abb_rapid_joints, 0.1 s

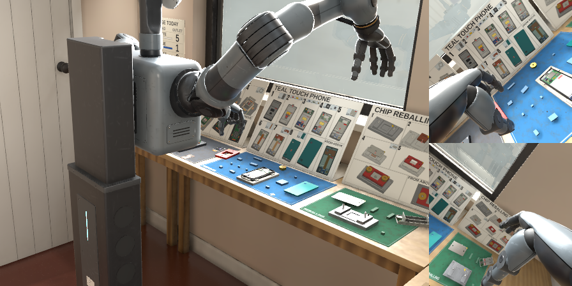R joints 51 132 -31 117 121 -62 18, 466 -421 437, 1 0 -100, 100 0 1, 96, tips 17 -13 122, 29 106 123, 6 107 125, -18 107 121. L joints 71 78 -89 141 35 -64 89, 480 116 139, 0 0 -100, -99 13 0, 41, tips 17 -7 124, 27 -86 125, 6 -44 75, -13 -40 67. Torso joints 642. Base. Camera -720 -1128 667, 63 70 -32, 75 -66 3
T_ROB_R: MoveAbsJ [50.9,132.5,-31.1,117.4,121.0,-61.6,17.8], vmax, fine, tool0;
T_ROB_R: g_MoveTo 96.0;
T_ROB_R: Set_thumb [16.9,-12.7,121.9];
T_ROB_R: Set_index [29.1,106.0,123.5];
T_ROB_R: Set_middle [5.6,107.0,124.6];
T_ROB_R: Set_ring [-18.0,106.8,121.1];
T_ROB_L: MoveAbsJ [71.4,78.0,-89.4,141.5,34.9,-64.2,89.0], vmax, fine, tool0;
T_ROB_L: g_MoveTo 41.2;
T_ROB_L: Set_thumb [16.5,-7.0,123.6];
T_ROB_L: Set_index [27.1,-85.5,125.2];
T_ROB_L: Set_middle [5.6,-43.8,74.9];
T_ROB_L: Set_ring [-13.1,-40.4,66.9];
Set_torso [642.4];
Set_base [0.0,0.0,0.0];

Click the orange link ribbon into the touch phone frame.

T_ROB_R: MoveAbsJ [50.9,132.5,-31.1,117.4,121.0,-61.6,17.7], vmax, fine, tool0;
T_ROB_R: Set_thumb [16.8,-12.7,121.9];
T_ROB_L: MoveAbsJ [68.3,92.2,-89.4,142.5,37.5,-48.5,74.2], vmax, fine, tool0;
T_ROB_L: Set_thumb [16.6,-6.8,123.5];
T_ROB_L: Set_index [27.0,-85.7,125.2];
T_ROB_L: Set_middle [5.6,-43.7,74.6];
T_ROB_L: Set_ring [-13.3,-40.4,67.0];
